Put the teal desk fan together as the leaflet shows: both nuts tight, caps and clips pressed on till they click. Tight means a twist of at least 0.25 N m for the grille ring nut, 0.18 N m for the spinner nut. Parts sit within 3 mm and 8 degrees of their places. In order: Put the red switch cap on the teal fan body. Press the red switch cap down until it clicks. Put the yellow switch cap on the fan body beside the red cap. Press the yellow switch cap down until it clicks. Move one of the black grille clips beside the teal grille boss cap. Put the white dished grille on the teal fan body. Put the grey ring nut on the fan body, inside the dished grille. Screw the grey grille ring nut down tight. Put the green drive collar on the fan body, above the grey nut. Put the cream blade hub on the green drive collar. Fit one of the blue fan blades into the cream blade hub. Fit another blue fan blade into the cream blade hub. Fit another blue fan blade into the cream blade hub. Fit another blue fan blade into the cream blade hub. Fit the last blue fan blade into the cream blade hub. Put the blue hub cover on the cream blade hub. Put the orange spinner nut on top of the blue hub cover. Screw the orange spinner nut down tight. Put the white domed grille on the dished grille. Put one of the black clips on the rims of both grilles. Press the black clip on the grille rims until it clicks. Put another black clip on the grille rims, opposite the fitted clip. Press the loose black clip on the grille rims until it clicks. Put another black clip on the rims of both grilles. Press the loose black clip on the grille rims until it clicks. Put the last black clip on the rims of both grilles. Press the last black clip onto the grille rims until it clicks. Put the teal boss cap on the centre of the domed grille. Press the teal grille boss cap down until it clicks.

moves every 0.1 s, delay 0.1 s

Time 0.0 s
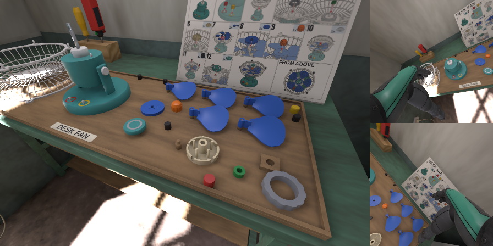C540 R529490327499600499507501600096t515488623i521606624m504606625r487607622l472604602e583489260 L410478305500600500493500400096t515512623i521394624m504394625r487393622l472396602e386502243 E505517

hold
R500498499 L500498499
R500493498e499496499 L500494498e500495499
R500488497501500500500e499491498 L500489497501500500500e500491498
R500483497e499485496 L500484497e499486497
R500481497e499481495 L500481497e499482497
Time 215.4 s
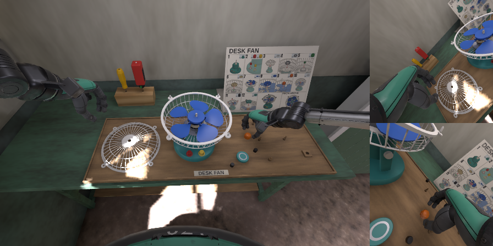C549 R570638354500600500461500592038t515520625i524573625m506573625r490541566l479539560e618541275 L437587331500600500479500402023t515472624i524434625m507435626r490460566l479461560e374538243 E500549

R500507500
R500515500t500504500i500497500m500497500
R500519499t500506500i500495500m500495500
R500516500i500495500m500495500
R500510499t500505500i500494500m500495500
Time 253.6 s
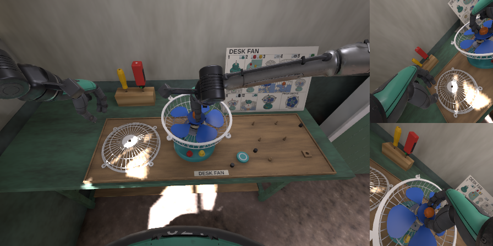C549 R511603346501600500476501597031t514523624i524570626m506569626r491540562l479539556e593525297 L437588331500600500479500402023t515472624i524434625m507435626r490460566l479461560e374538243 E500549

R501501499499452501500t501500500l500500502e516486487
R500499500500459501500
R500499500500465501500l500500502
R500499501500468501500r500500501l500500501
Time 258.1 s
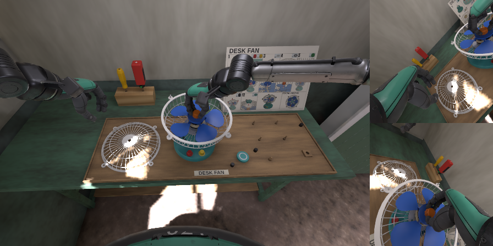C549 R511602346500600500431500573017t513530624i525560625m504564625r490543556l478542551e602532292 L437587331500600500479500402023t515472624i524434625m507435626r490460566l479461560e375537243 E500549

R502498502t510534485i496485494
hold
R500500501500500500500
hold
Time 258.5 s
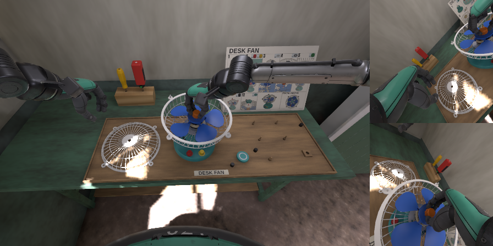C549 R511602346499600500432500573017t513530624i524560625m503564625r490543556l478542551e602532292 L437587331500600500479500402023t515472624i524434625m507435626r490460566l479461560e375537243 E500549

hold
R501500501
R500500500500500500500
hold
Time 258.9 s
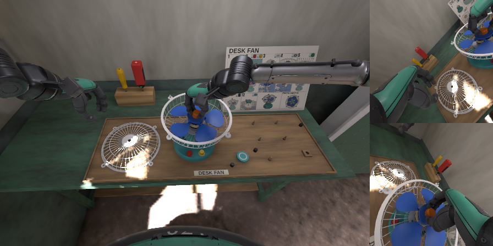C549 R510602346499600500431499573017t513530624i523560625m503564625r490543556l478542551e601532292 L437587331500600500479500402023t515472624i524434625m507435626r490460566l479461560e374537243 E500549

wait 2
Rt510533486
R501499501t505517495i499493498m501491497
R502499502499502499500t500499500i500501500m500499500
Rm500501500
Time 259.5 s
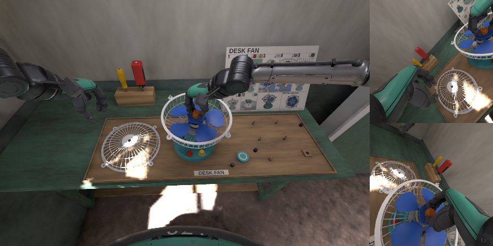C549 R510602346499600500431500573019t513529624i524561625m503565626r490543556l478542551e601532292 L437587331500600500479500402023t515472624i524434625m507435626r490460566l479461560e374537243 E500549

R502499502500502499500t500499500i499502500m500501500
Rt500499500i499501500m500502500
Rt500498500i500502500m499503500
Rt501494500i500507500m501506500r500499502l500500502
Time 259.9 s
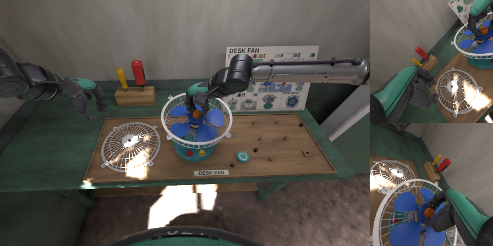C549 R511602346500600500433500574024t513526624i524564626m503567626r490543556l478542551e601532292 L437587331500600500479500402023t515472624i524434625m507435626r490460566l479461560e374537243 E500549

Ri500509499m502504499r500498506l500499504
Rt502497500r500498504
Ri500502500m502501500r500498506l501498505
Rr500499505
